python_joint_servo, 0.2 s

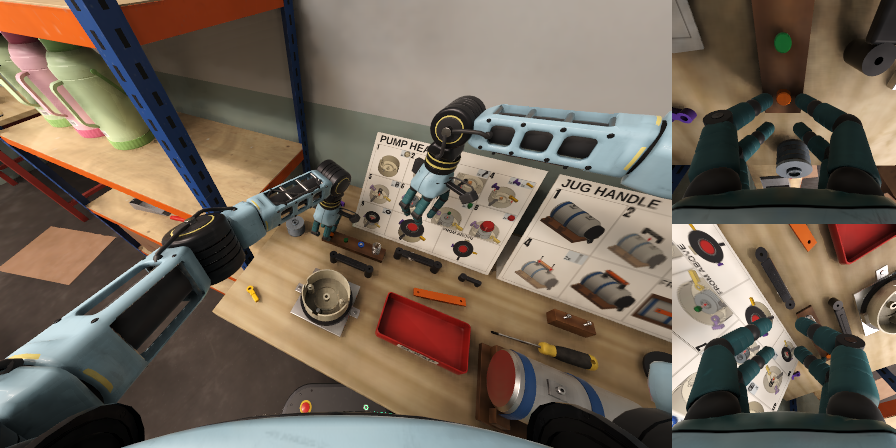R joints 113 44 -115 97 -75 80 104, 498 -203 194, 0 0 -100, -56 83 0, 23, tips 19 -20 131, 19 19 131, -19 19 131, -19 -19 131. L joints 68 -1 -77 46 59 -86 22, 568 30 32, 5 11 -99, -91 42 0, 22, tips 19 19 131, 19 -19 131, -19 -19 131, -19 19 131. Torso joints 722. Base. Camera 131 -1 597, 63 0 -77, 0 -100 0
right.servo_j([1.965, 0.767, -2.003, 1.690, -1.305, 1.391, 1.812])
right.gripper.move(0.023)
right.move_thumb(0.019, -0.020, 0.131)
right.move_index(0.019, 0.019, 0.131)
right.move_middle(-0.019, 0.019, 0.131)
right.move_ring(-0.019, -0.019, 0.131)
left.servo_j([1.193, -0.014, -1.350, 0.806, 1.032, -1.509, 0.379])
left.gripper.move(0.022)
left.move_thumb(0.019, 0.019, 0.131)
left.move_index(0.019, -0.019, 0.131)
left.move_middle(-0.019, -0.019, 0.131)
left.move_ring(-0.019, 0.019, 0.131)
torso.move(0.722)
base.move(0.000, 0.000, 0.000)

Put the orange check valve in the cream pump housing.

right.servo_j([1.964, 0.766, -2.002, 1.688, -1.304, 1.391, 1.811])
right.gripper.move(0.024)
right.move_thumb(0.019, -0.020, 0.130)
right.move_index(0.019, 0.020, 0.131)
right.move_middle(-0.019, 0.020, 0.131)
right.move_ring(-0.019, -0.020, 0.131)
left.servo_j([1.192, -0.016, -1.351, 0.802, 1.031, -1.508, 0.378])
left.gripper.move(0.013)
left.move_thumb(0.019, 0.016, 0.131)
left.move_index(0.019, -0.014, 0.131)
left.move_middle(-0.019, -0.014, 0.131)
left.move_ring(-0.019, 0.014, 0.131)
